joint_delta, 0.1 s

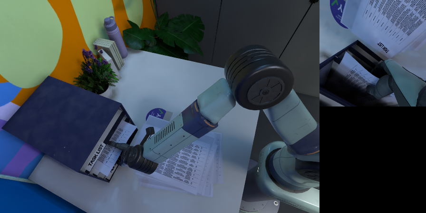R joints -1 43 30 94 87 -33 98, 682 179 873, 99 -5 -14, -14 1 -99, 24, tips 15 27 125, 21 66 126, 4 65 125, -13 66 122, -27 68 109. Camera 326 274 1569, 30 -40 -86, -91 -39 -13

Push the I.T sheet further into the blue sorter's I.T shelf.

R504535501439531503439499t500502499i500500500m500500501r500500500l500500500
